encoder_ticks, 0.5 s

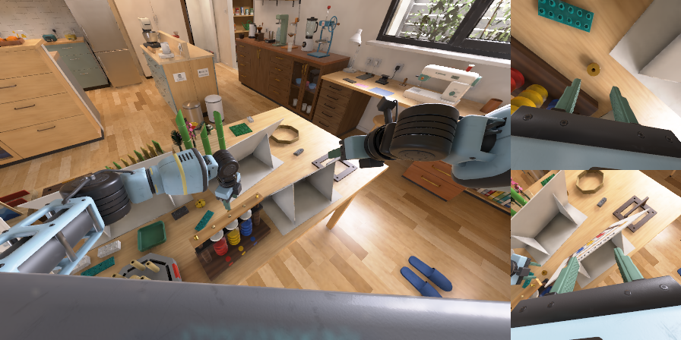R joints 112 58 -96 127 59 -70 -113, 491 -224 364, 66 10 -75, 15 -99 0, 60. L joints 78 22 -87 76 71 -80 -52, 505 122 89, -1 0 -100, 95 -30 -1, 50. Torso joints 504. Base. Head 3 45. Camera 113 4 671, 70 4 -71, 5 -100 0
3320,2711,956,3494,2715,1253,763,60,2938,2303,1055,2915,2856,1142,1452,50,504,0,0,2048,2081,2564

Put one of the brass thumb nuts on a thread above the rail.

3320,2711,956,3495,2714,1252,765,60,2889,2294,1040,2869,2816,1197,1432,50,503,0,0,2048,2082,2562
